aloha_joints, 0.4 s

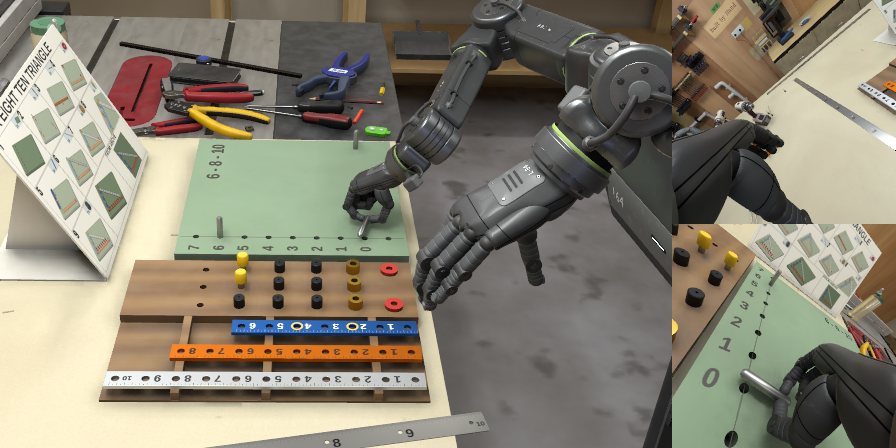R joints 80 80 -106 133 31 -73 98, 416 -332 32, 0 1 -100, 87 -50 0, 0, tips 15 29 90, 16 46 91, 5 36 57, -8 34 52, -18 34 46. L joints 162 63 -132 106 102 -77 36, 471 319 393, 0 0 -100, -100 0 0, 81, tips 13 10 103, 18 -89 104, 3 -90 105, -11 -90 102, -24 -88 86. Torso joints 769. Base. Camera 710 879 829, -16 -82 -54, -98 17 3
[2.826, 1.108, -2.303, 1.855, 1.778, -1.336, 0.626, 1.00, 0.013, 0.010, 0.103, 0.018, -0.089, 0.104, 0.003, -0.090, 0.105, -0.011, -0.090, 0.102, -0.024, -0.088, 0.086, 1.392, 1.403, -1.850, 2.319, 0.549, -1.275, 1.707, 0.00, 0.015, 0.029, 0.090, 0.016, 0.046, 0.091, 0.005, 0.036, 0.057, -0.008, 0.034, 0.052, -0.018, 0.034, 0.046, 0.769, 0.000, 0.000, 0.000]

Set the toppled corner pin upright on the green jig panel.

[2.826, 1.107, -2.303, 1.854, 1.778, -1.336, 0.626, 1.00, 0.013, 0.010, 0.103, 0.018, -0.089, 0.104, 0.003, -0.090, 0.105, -0.011, -0.090, 0.102, -0.024, -0.088, 0.086, 1.442, 1.441, -1.798, 2.363, 0.625, -1.310, 1.603, 0.00, 0.015, 0.035, 0.088, 0.017, 0.042, 0.089, 0.005, 0.036, 0.053, -0.008, 0.034, 0.048, -0.018, 0.034, 0.043, 0.769, 0.000, 0.000, 0.000]
